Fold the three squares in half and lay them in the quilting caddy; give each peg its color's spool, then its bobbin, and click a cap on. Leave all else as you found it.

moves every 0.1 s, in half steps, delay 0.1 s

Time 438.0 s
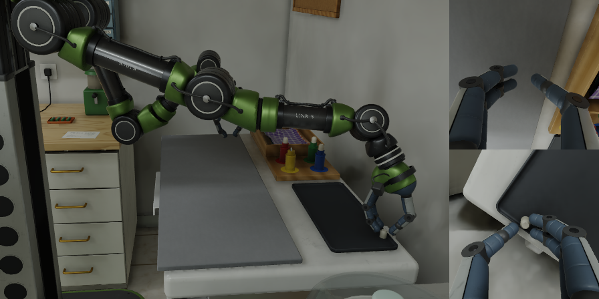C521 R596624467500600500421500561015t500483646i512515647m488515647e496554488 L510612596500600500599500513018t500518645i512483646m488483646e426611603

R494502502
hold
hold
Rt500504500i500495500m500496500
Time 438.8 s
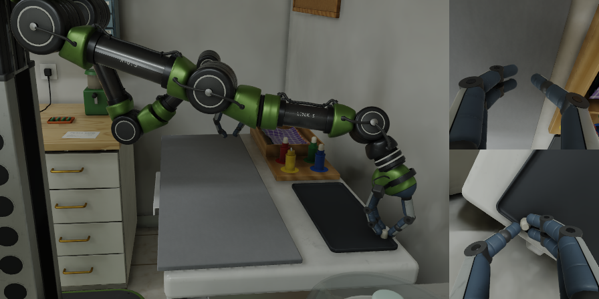C521 R596625467501600500421501561008t500487646i512512647m488511647e497551488 L510612596500600500599500513018t500518645i512483646m488483646e426611603

Rt500499500m500495500
Rt500502499i500496498m500499499
Rt500506498i500493498m500498498
hold
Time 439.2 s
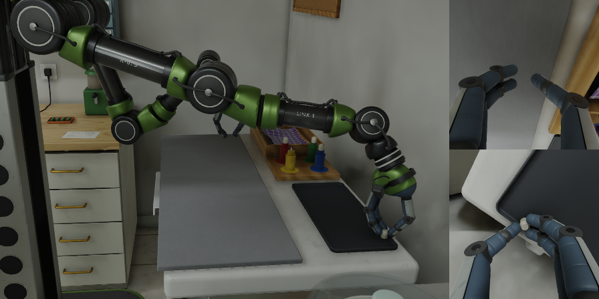C521 R596625467501600500421501561006t500487646i512511647m488508647e497551488 L509612596500600500599500513018t500518645i512483646m488483646e426611603

Rt500506498m500498499
hold
hold
R492498502
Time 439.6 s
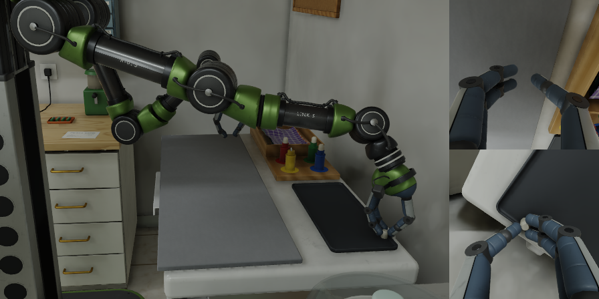C521 R596625467501600500421501561004t500488645i512510647m488508646e497551488 L510612596500600500599500513018t500518645i512483646m488483646e426611603

R492496502
R492494502
R492492502
R494490502
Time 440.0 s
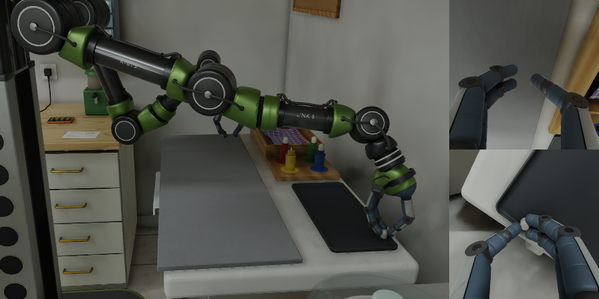C521 R596624467500600500421500561004t500488645i512510647m488508646e497553488 L510612596500600500599500513018t500518645i512483646m488483646e426611603

R494490502
R494488502
hold
R494492502
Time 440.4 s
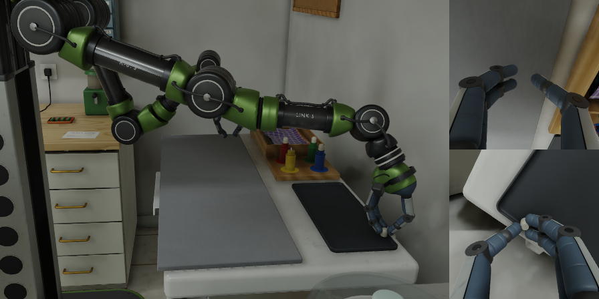C521 R596623467500600500421500561004t500488645i512510647m488508646e496554488 L510612596500600500599500513018t500518645i512483646m488483646e426611603

hold
hold
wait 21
R494486500
R494476502
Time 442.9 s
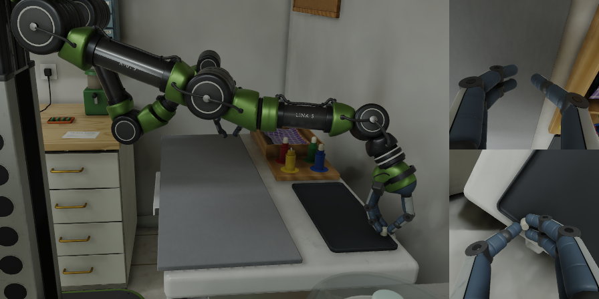C521 R596623467500600500421500561004t500488645i512510647m488508646e496555488 L510612596500600500599500513018t500518645i512483646m488483646e426611603

R492462504500498500500
R491454510
R487448519500496500500
R484442529500496500500
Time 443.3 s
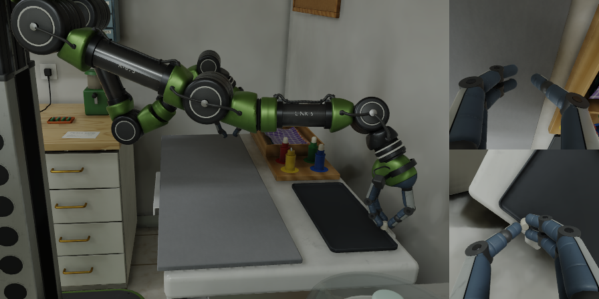C521 R595617468500600500421500561004t500488645i512510647m488508646e494559488 L510612596500600500599500513018t500518645i512483646m488483646e426611603

R478440541500494500500
R473436551500494500500
R469438562500494500500
R464444568498494500500
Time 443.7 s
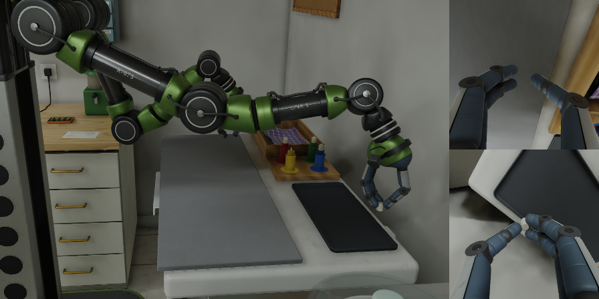C521 R593609473501600500419501559004t500488645i512510647m488508646e492564491 L510612596500600500599500513018t500518645i512483646m488483646e426611603

R462456576500494502500
R460470580500492502500
R459480586500492502500
R457484590500492500500
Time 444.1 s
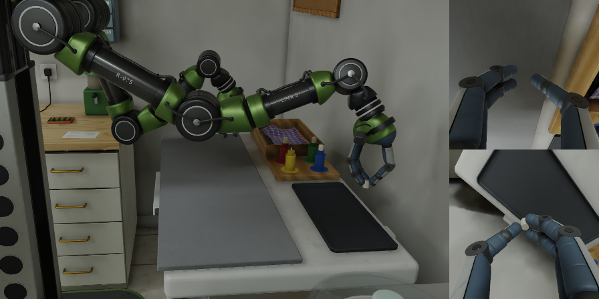C521 R586601487500600499417501555004t500488645i512510647m488508646e488572498 L510612596500600500599500513018t500518645i512483646m488483646e426611603

R455486596500492500500
R453486600500492500500
R450488601
R450490603500494502500
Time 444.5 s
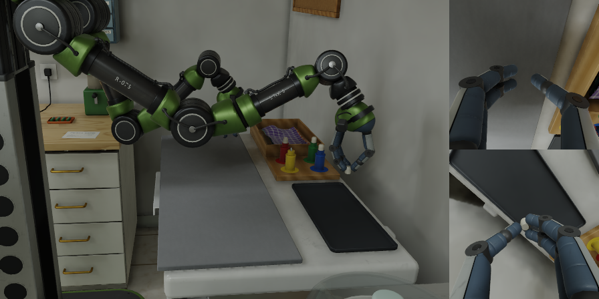C521 R580599500501600499414501552004t500488645i512510647m488508646e484577504 L510612596500600500599500513018t500518645i512483646m488483646e426611603

R450490605500492502500
R450492603500492502500
R450494601500492500500
R453494600500492500500
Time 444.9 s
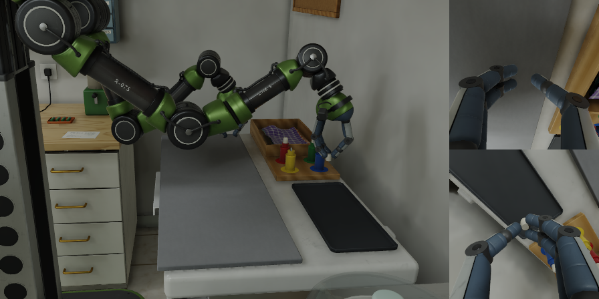C521 R572597518500600499412501548004t500488645i512510647m488508646e480581512 L510612596500600500599500513018t500518645i512483646m488483646e426611603

R455496596
R457496590500494500500
R459500586500494500500
R462500580500494500500
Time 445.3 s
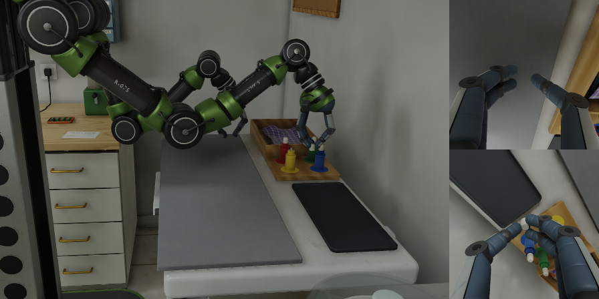C521 R563597536501600499410501544004t500488645i512510647m488508646e475584521 L510612596500600500599500513018t500518645i512483646m488483646e426611603

R464502572500494502500
R466504566500494502500
R471508559
R475508549500496500500
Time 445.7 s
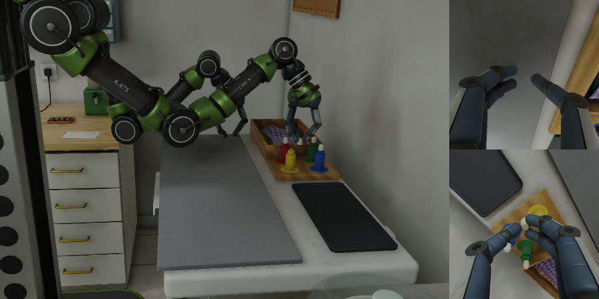C521 R558597547500600498409501542004t500488645i512510647m488508646e473584525 L510612596500600500599500513018t500518645i512483646m488483646e426611603

R480512537
R485516527500498500500
R489516515500498500500
R494514508
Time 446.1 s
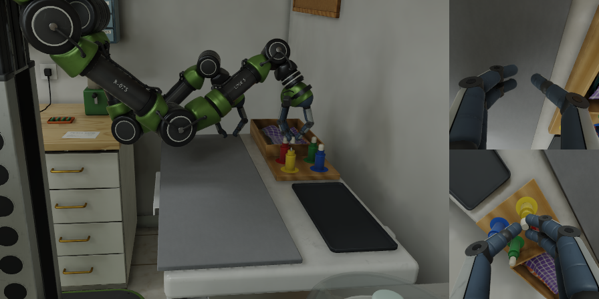C521 R555599554500600498408501540004t500488645i512510647m488508646e470585528 L510612596500600500599500513018t500518645i512483646m488483646e426611603

R496510502
R498506500
hold
hold
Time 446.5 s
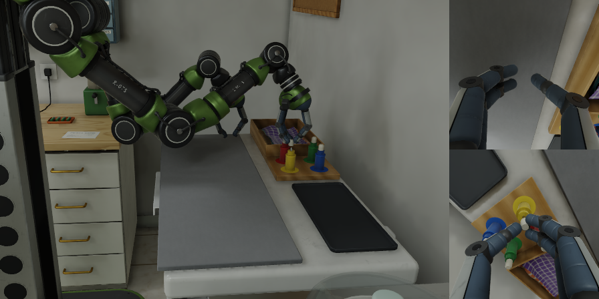C521 R554602555500600498408501539004t500488645i512510647m488508646e469586529 L510612596500600500599500513018t500518645i512483646m488483646e426611603

hold
hold
hold
R500500498
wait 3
R498498498
R500500496
hold
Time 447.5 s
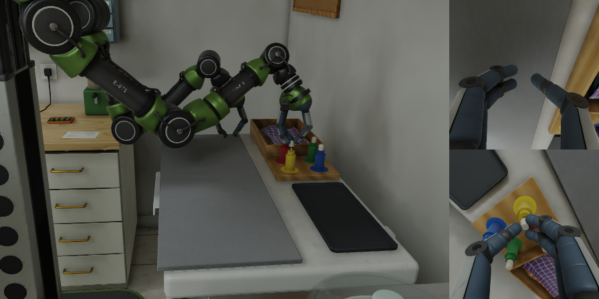C521 R555602555500600498408501539004t500488645i512510647m488508646e470586528 L510612596500600500599500513018t500518645i512483646m488483646e426611603

R500502496
R498502498
R498504498
R496504500
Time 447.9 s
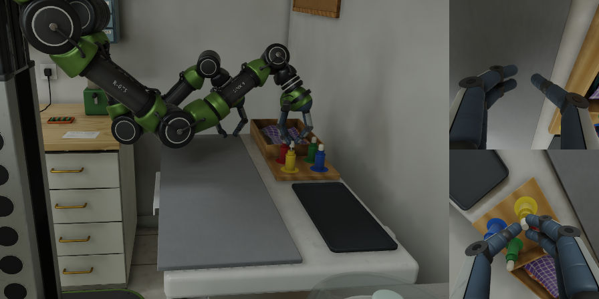C521 R555603554500600498408501539004t500488645i512510647m488508646e470586528 L510612596500600500599500513018t500518645i512483646m488483646e426611603

R498506500
R498506500
R498506500
R498508500
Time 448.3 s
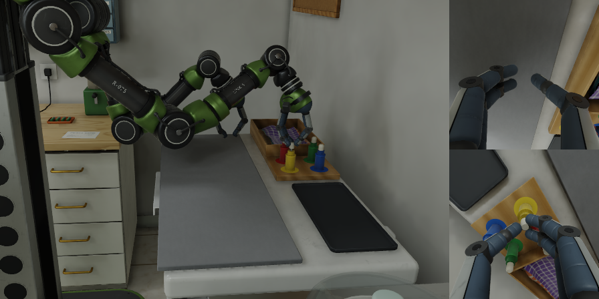C521 R555604554500600498408501539004t500488645i512510647m488508646e469587528 L510612596500600500599500513018t500518645i512483646m488483646e426611603

R498508500
hold
hold
R498502498
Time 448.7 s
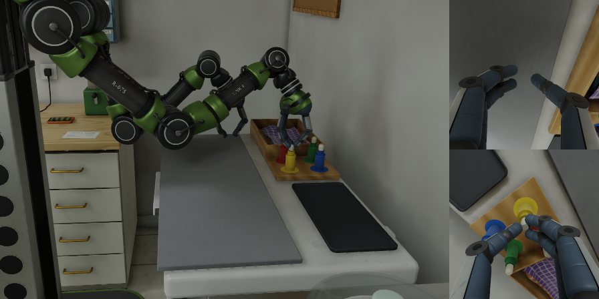C521 R555605555500600498408501539003t500489645i512510647m488508646e469587528 L509612596500600500599500513018t500518645i512483646m488483646e426611603

hold
hold
Rt500502500i500497499m500499500
R498498500t500499500i500499500m500500501
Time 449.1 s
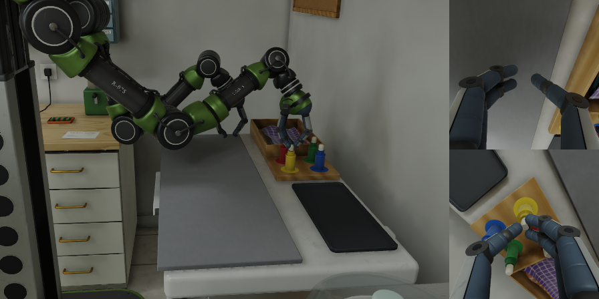C521 R555605554500600498408501539003t500489645i512510647m488508646e469587528 L509612596500600500599500513018t500518645i512483646m488483646e426610603

Rt500498500i500502500m500502500
R498496500t500497500i500503500m500503500
R498494498t500497500i500504500m500504500
R496490498
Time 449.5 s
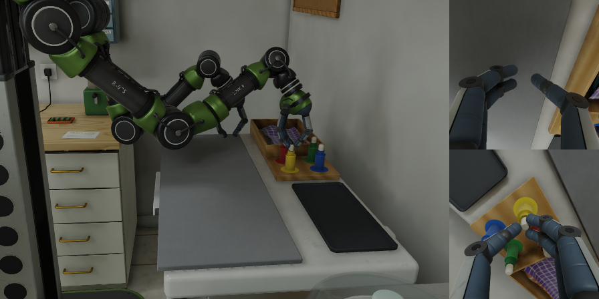C521 R555605555500600498408501539006t500487645i512512647m488509646e469587528 L510612596500600500599500513018t500518645i512483646m488483646e426611603

R494486500t500499500m500503500
R492484502502500500500t500502500i500497499m500500501
R492486502t500503499i500495498m500497499
R494490500t500502500i500494499m500497500
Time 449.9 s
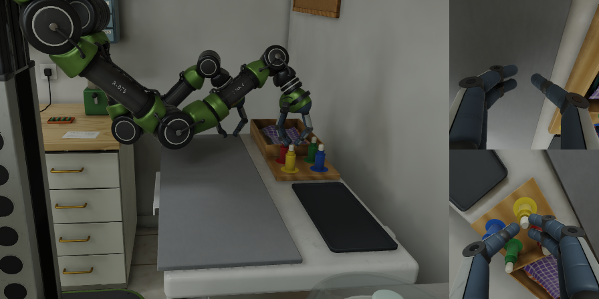C521 R555603555500600498408501539011t500485645i512514648m488512646e469587528 L510612596500600500599500513018t500518645i512483646m488483646e426611603

R494494500t500504501i500494500m500495500
R496496500502500500500m500496500
R496496500t500504500i500495500m500495500
Rt500506500m500496500
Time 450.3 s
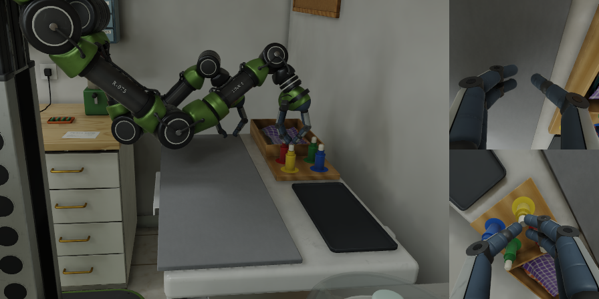C521 R554602555500600499408500539002t500489646i512508647m488508647e469587528 L510612596500600500599500513018t500518645i512483646m488483646e426611603

Rt500504498i500497499m500498499
Rt500507497i500495498m500495498
Rt500508496i500492497m500493497
hold
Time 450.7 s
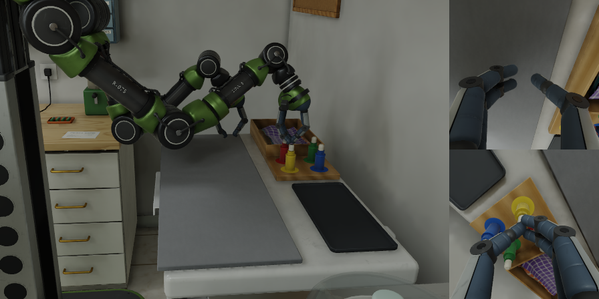C521 R554602555500600500408500539000t500495644i512503646m488504646e469587528 L510612596500600500599500513018t500518645i512483646m488483646e426611603

Rt500501500i500498500m500499500
R498500500t500501500
R498502500
R498504500i500498499
R498506500
R498508498
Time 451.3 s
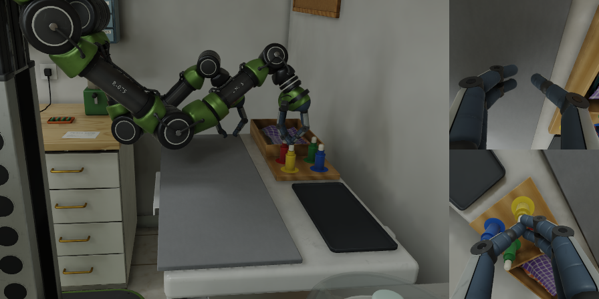C521 R554602555500600500408500539000t500494645i512503647m488504646e469587528 L510612596500600500599500513018t500518645i512483646m488483646e426611603

R498510498
R498512498t500503499i500497499m500497499
R496516500t500506498i500495498m500495498
R496520500t500507497i500494497m500494497
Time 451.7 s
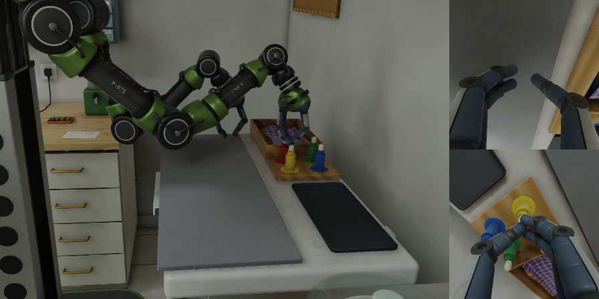C521 R554603555501600500408501539000t500495644i512503647m488504646e469587528 L509611596500600500599500513018t500518645i512483646m488483646e426610603

R496524500
R496528500
R494530500m500495498
R494534500
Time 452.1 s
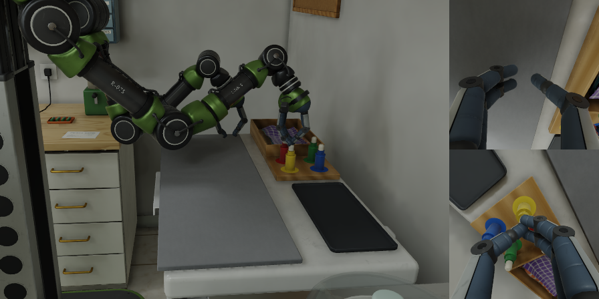C521 R554603555501600500408501539000t500497643i512503646m488503646e469587528 L509611596500600500599500513018t500518645i512483646m488483646e426610603

hold
hold
hold
R494526500t500504499i500495498m500496498
R494520500t500503500i500496499m500497499
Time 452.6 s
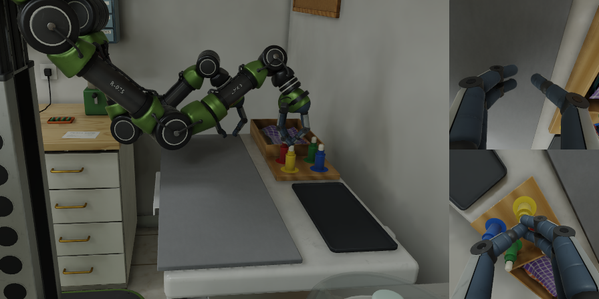C521 R554603555502600500408502539000t500497643i512503646m488503646e469588528 L509611596500600500599500513018t500518645i512483646m488483646e426610603

R494512500t500502500
R494506500i500497499m500498499
R494500500t500501500
R494496500m500498499
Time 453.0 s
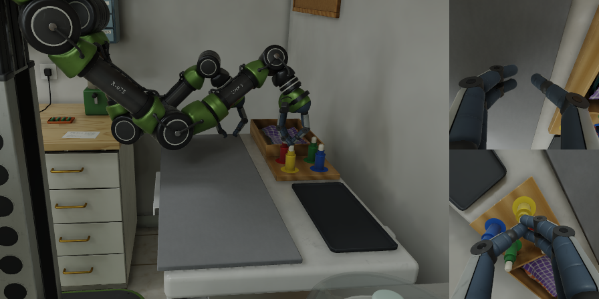C521 R554603555501600500408501539000t500496643i512503646m488504646e469587528 L510612596500600500599500513018t500518645i512483646m488483646e426611603

R496494500t500499501i500500499m500500499
R498494500t500496501i500504500m500504500
R500494498t500490502i500510501m500510501
Rt500494501i500506501m500506501
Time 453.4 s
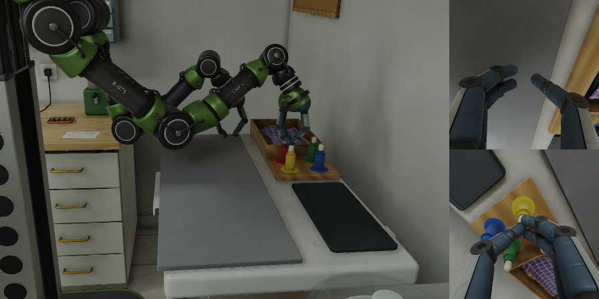C521 R554603555500600500408500539000t500492645i512507646m488507646e469587528 L510612596500600500599500513018t500518645i512483646m488483646e426611603

R502500498t500491501i500509501m500509501
R502502498i500506500
R502506498
R500508498
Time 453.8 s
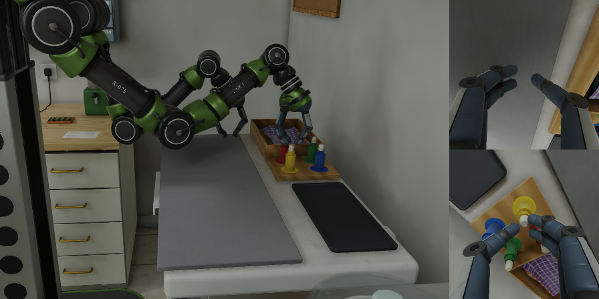C521 R555603555500600500408500539013t500484646i512514647m488514647e469587528 L510612596500600500599500513018t500518645i512483646m488483646e426611603

R498512498
R498512498
R498512498
R498512500
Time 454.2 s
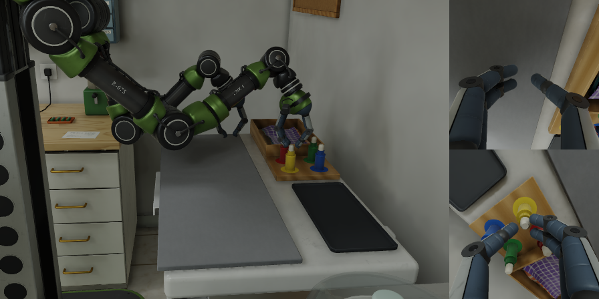C521 R555605554500600500408500539016t500483646i512516647m488516647e469587527 L510612596500600500599500513018t500518645i512483646m488483646e426611603

R498510500
hold
hold
hold
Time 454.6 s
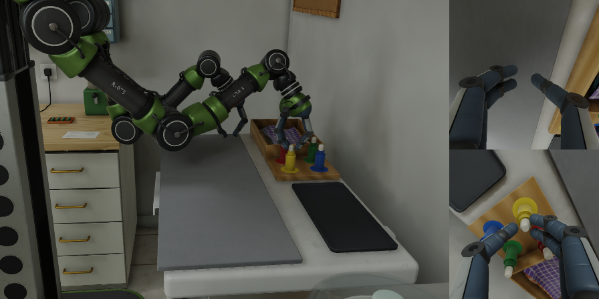C521 R555606555500600500408500539016t500483646i512516647m488516647e468588527 L510612596500600500599500513018t500518645i512483646m488483646e426611603

Rt500506500i500495500m500494500
hold
Rt500506500i500495500
Rt500501500i500495500m500494500
Rt500501499i500499500m500494500
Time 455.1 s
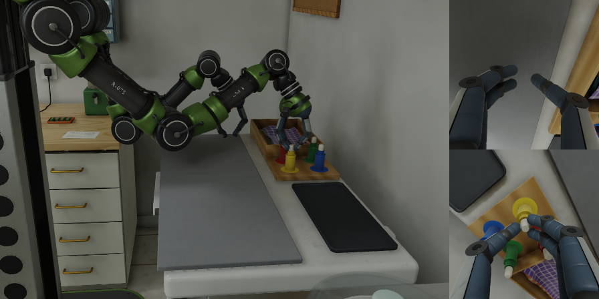C521 R555606554500600500408500539007t500487646i512512647m488510647e468588527 L510612596500600500599500513018t500518645i512483646m488483646e426611603

Rt500503499i500498500m500496500
Rt500507497i500497498m500498498
Rt500507498i500496498
Rt500506498
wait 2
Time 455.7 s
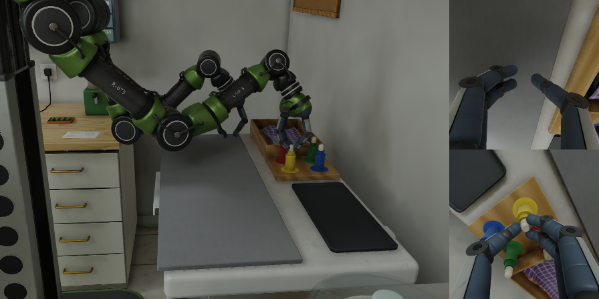C521 R555607555500600500408500539005t500488646i512512647m488509646e468588527 L510612596500600500599500513018t500518645i512483646m488483646e426611603

hold
R498496500
R498494498
R496492498
hold
R496492500
R498492500
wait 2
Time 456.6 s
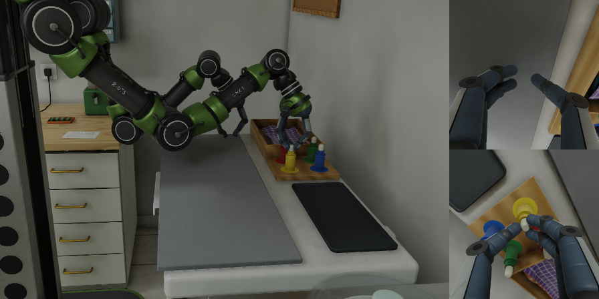C521 R555606554500600500408500539005t500488646i512512647m488509646e468588527 L510612596500600500599500513018t500518645i512483646m488483646e426611603

hold
Rt500504499i500497499m500499500 Lt500504501i500496501m500496501
Rt500501500i500499500 L496496500t500505501i500495501m500495501
R496494500t500499500i500501500m500501500 L496494500t500506500i500494500m500494500
R496492500 L494490500
R496490500t500499500i500501500m500502500 L494488500t500505500i500494500m500494500
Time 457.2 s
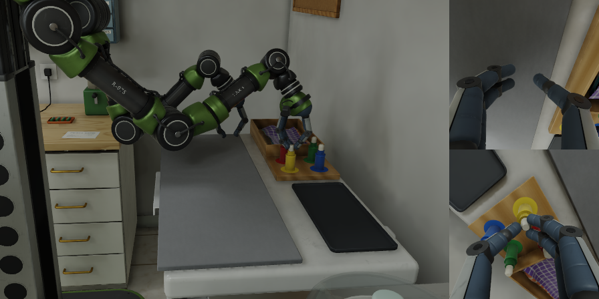C521 R555606554500600500408500539007t500487647i512512647m488509647e469588527 L509611596500600500599500513027t500523646i512479647m488479647e426611603

R498488498t500501500i500500499m500500499 L494484502i500496500m500496500
R498482498t500496500i500505500m500505500 L494482502t500506500i500494500m500494500
R498474498t500497499i500503500m500504500 L492482502t500504500i500496500m500496500
R496468498t500491499i500509500m500511500 L490480501t500506500i500494500m500494500
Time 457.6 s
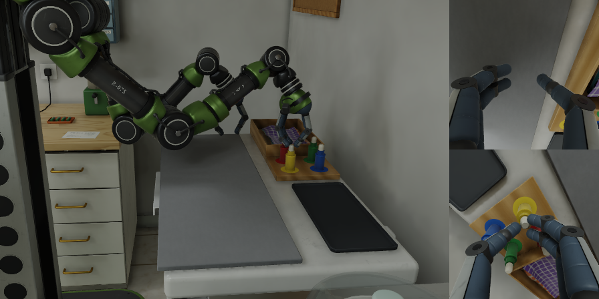C521 R555604554500600500408500539009t500486647i512513647m488510646e469587528 L509609597500600500599500513037t500528646i512473647m488473647e427610603

R494466496t500498499i500501500m500504500 L490478501i500496500m500496500
R490468493t500491500i500508500m500510500 L490476501t500506500i500494500m500494500
R485470487t500497500i500503500m500504500 L490476501t500504500i500496500m500496500
R477470481t500489500i500511500m500512500 L490476501t500506500i500494500m500494500
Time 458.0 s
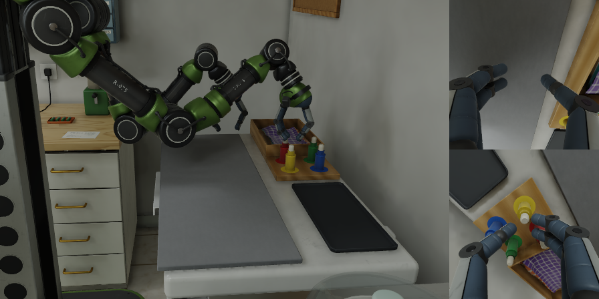C521 R554599554500600500408500539022t500480646i512519647m488518646e470586528 L507606597500600500599500513048t500533646i512468647m488468646e428610603

R471468474t500497500i500503500m500503500 L488474501t500503500i500496500m500496500
R464466468t500490500i500510500m500510500 L488474501t500506500i500493500m500493500
R460468462t500497500i500503500m500503500 L488474501t500504500i500496500m500496500
R454474455t500489500i500511500m500511500 L490476501t500507500i500493500m500493500
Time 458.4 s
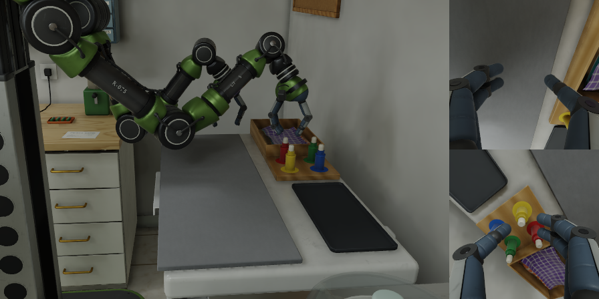C521 R550594550500600500408500539037t500472646i512527647m488526646e470587527 L506602597500600500599500513059t500539646i512462647m488462646e430609603

R449480451t500497500i500503500m500503500 L490476501t500504500i500497500m500497500
R445484449t500490500i500510500m500510500 L490478501t500506500i500494500m500494500
R443486449t500497500i500503500m500503500 L492480502i500496500m500496500
R443488449t500490500i500511500m500511500 L492482502t500506500i500493500m500493500
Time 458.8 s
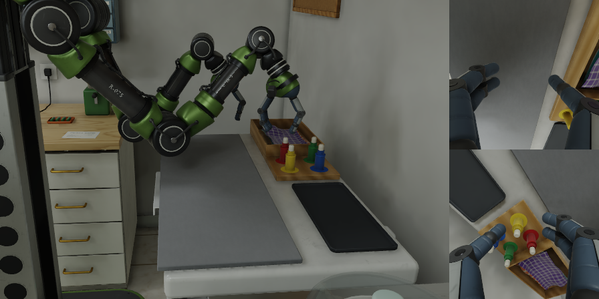C521 R542590543500600500408500539053t500464646i512534647m488534647e466591523 L504598598500600500599500513071t500545646i512457647m488457647e432608602

R445490449t500497500i500503500m500504500 L492482500t500503500i500496500m500496500
R448492453t500490500i500511500m500511500 L494484500t500506500i500494500m500494500
R452494457t500497500i500504500m500504500 L494488500t500504500
R460496464t500489500i500511500m500511500 L496490500t500507500i500493500m500493500
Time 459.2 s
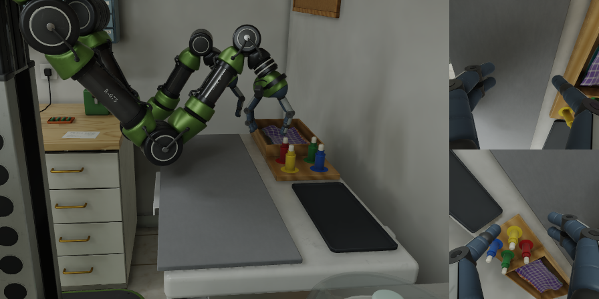C521 R533588534500600500408500539068t500457646i512542647m488542647e462596519 L503595598500600500599500513082t500550646i512451647m488451647e433608602

R467496472t500490500i500510500m500510500 Li500495500m500495500
R479498483 L496496500
Rt500495499i500505499
hold
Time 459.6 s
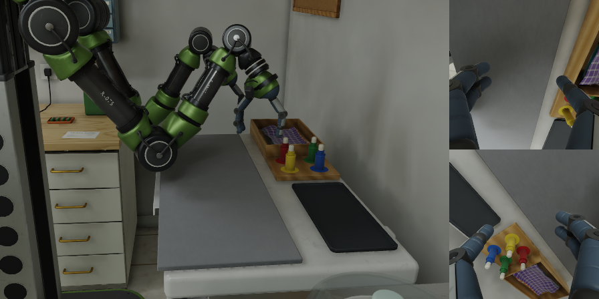C521 R528588529500600500408500539091t500445646i512553647m488553647e460598517 L503594598500600500599500513094t500556646i512445647m488445647e434607602

L498498500
hold
hold
hold
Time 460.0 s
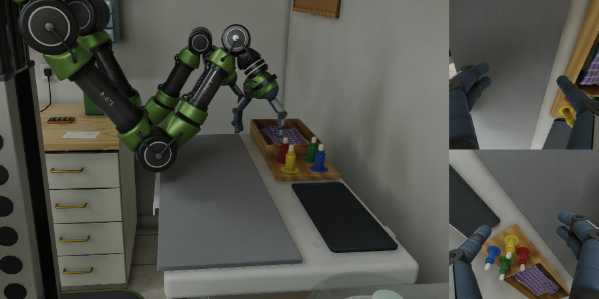C521 R528588529500600500408500539095t500443645i512555647m488555647e460598517 L503594598500600500599500513095t500557646i512445647m488445647e434607602

hold
hold
hold
hold
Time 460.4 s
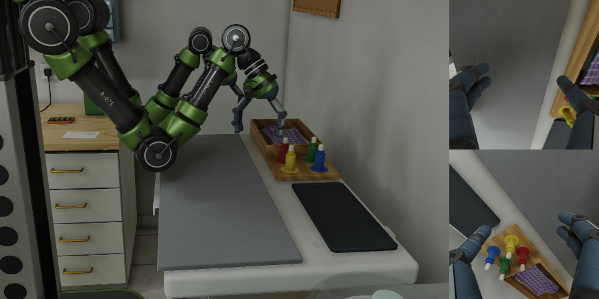C521 R528588529500600500408500539095t500443645i512555647m488555647e460598517 L503594598500600500599500513095t500557646i512445647m488445647e434607602

done
